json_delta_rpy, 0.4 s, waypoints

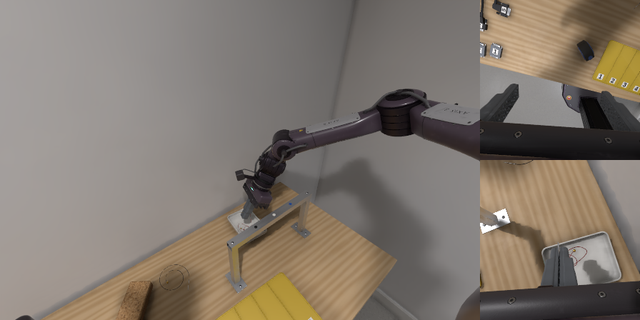R 602 -183 105, 21 42 -89, 89 -46 -1, 0. L 424 320 344, 0 0 -100, 0 -100 0, 110. Base. Camera 245 194 671, 59 -60 -55, -73 -68 -4

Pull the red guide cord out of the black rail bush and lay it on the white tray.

{"right": {"position": {"x": 27.2, "y": -29.3, "z": -50.0}, "rotation": {"roll": 2.1, "pitch": -1.2, "yaw": -1.6}}, "left": {"position": {"x": 0.6, "y": 0.3, "z": -0.2}}, "base": {"forward": -0.1, "left": 0.1, "turn_left": 0.0}}
